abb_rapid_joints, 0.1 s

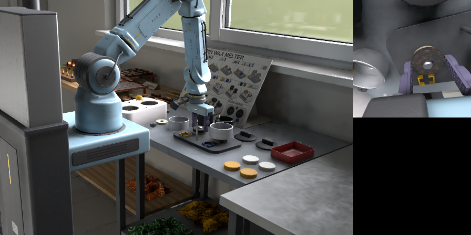R joints 4 45 5 125 -20 13 14, 469 0 40, 0 0 -100, -1 -100 0, 53. Torso joints 510. Base. Camera -598 -1191 556, 61 74 -29, 78 -63 2
MoveAbsJ [3.9,44.7,4.8,124.9,-20.5,12.5,13.8], vmax, fine, tool0;
g_MoveTo 52.8;
Set_torso [510.1];
Set_base [0.0,0.0,0.0];

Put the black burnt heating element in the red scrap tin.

MoveAbsJ [4.2,43.9,5.1,125.1,-20.5,13.3,13.5], vmax, fine, tool0;
g_MoveTo 44.6;
